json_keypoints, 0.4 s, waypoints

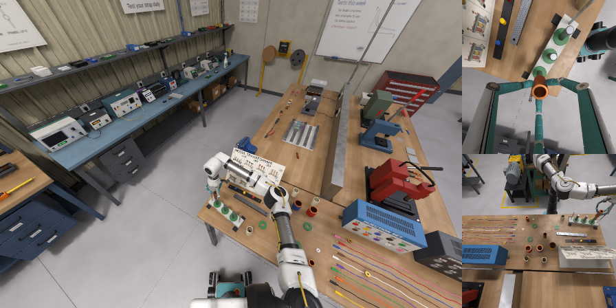R 576 87 194, 0 0 -100, -77 64 0, 29, tips 0 -19 198, 20 11 199, -19 10 199. Base. Camera 59 -5 1136, 68 -1 -73, -2 -100 0
{"arm": {"points": [575.8, 87.4, 314.0, 594.8, 71.7, 194.0, 557.2, 102.9, 193.9], "thumb": [0.0, -18.9, 198.1], "index": [19.5, 10.6, 198.7], "middle": [-18.6, 10.4, 198.7]}, "base": [0.0, 0.0, 0.000]}

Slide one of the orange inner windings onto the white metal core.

{"arm": {"points": [576.4, 88.3, 290.2, 589.9, 77.7, 170.2, 563.4, 100.0, 170.2], "thumb": [0.0, -10.3, 195.9], "index": [2.6, 4.6, 192.7], "middle": [-2.6, 2.5, 192.8]}, "base": [0.0, 0.5, 0.000]}
